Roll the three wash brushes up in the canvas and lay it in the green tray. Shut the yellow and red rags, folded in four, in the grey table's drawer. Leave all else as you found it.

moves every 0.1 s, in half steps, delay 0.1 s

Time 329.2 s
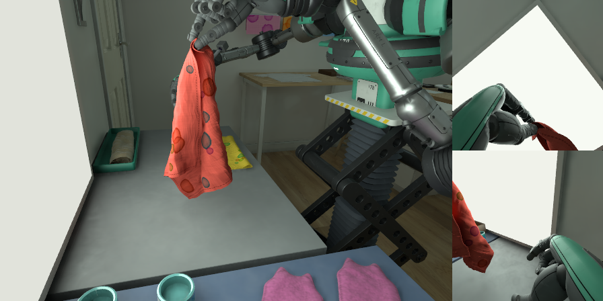C523 R476547434517572433416474452040t515509624i515584625m507543574r490541566l478539560e540510545 L489501366434574489573567513000t515462626i517448626m506456567r490458559l479460553e589540338

hold
hold
hold
hold
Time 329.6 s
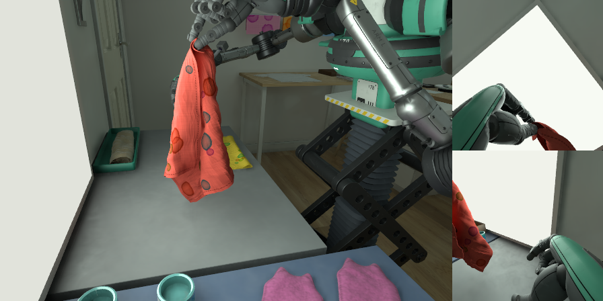C523 R476547434517572433416474452040t515509624i515584625m507543574r490541566l478539560e540510545 L489501366434574489573567513000t515462626i517448626m506456567r490458559l479460553e589540338

hold
hold
hold
hold
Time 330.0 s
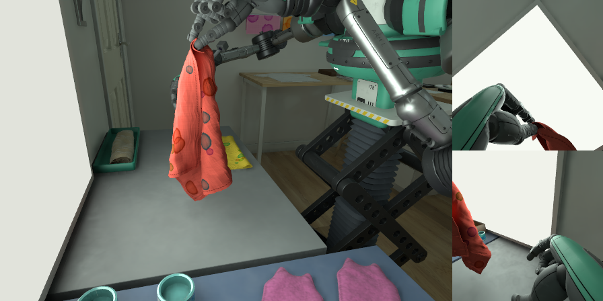C523 R476547434517572433416474452040t515509624i515584625m507543574r490541566l478539560e540510545 L489501366434574489573567513000t515462626i517448626m506456567r490458559l479460553e589540338

hold
hold
hold
hold
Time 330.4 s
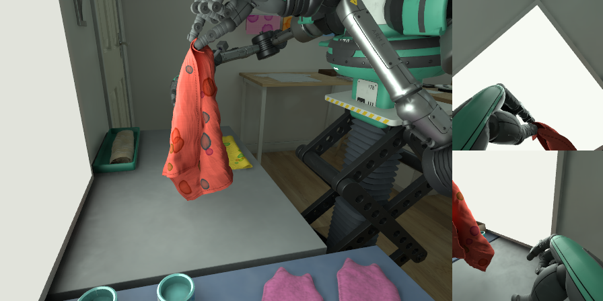C523 R476547434517572433416474452040t515509624i515584625m507543574r490541566l478539560e540510545 L489501366434574489573567513000t515462626i517448626m506456567r490458559l479460553e589540338

hold
hold
hold
hold
